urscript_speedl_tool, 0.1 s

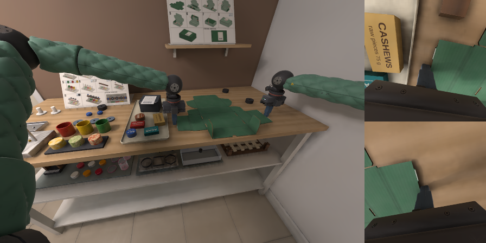R 508 385 630, 0 100 0, 99 0 15, 0. L -43 385 551, 0 100 0, 99 0 14, 0. Base. Camera 1237, 0 57 82, 100 0 0

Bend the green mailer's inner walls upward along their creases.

speedl(in_tool([0.009, -0.023, -0.045, 0.00, 0.00, 0.00]), a=5) # right
rq_move(255) # right
speedl(in_tool([-0.004, 0.022, -0.046, 0.00, 0.00, 0.00]), a=5) # left
rq_move(255) # left
set_base([0.000, 0.000, 0.00])
